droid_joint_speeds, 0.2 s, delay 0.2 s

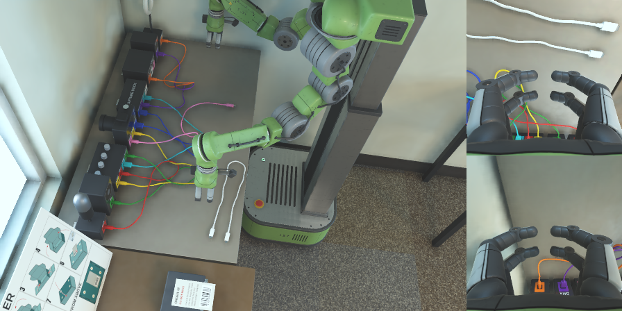R joints 12 -8 32 92 114 155 12, 441 -272 75, 0 0 -100, 0 100 0, 17, tips 18 -17 131, 18 17 130, -18 17 131, -18 -16 131. L joints 39 -21 57 73 126 140 -1, 367 427 74, 0 -1 -100, -3 100 -1, 18, tips 19 17 131, 18 -17 131, -18 -17 131, -18 18 131. Torso joints 706. Base. Camera 288 1138 1337, 0 -57 -82, -99 -12 8

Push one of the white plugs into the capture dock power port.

[0.00, 0.00, 0.00, 0.00, 0.00, 0.00, 0.00, 0.86, 0.000, 0.000, 0.000, 0.000, 0.000, 0.000, 0.000, 0.000, 0.000, 0.000, 0.000, 0.000, 0.34, 0.05, -0.22, 0.26, -0.09, 0.10, 1.08, 0.84, 0.000, 0.000, 0.000, 0.000, 0.000, 0.000, 0.000, 0.000, 0.000, 0.000, 0.000, 0.000, 0.000, 0.000, 0.000, 0.00]
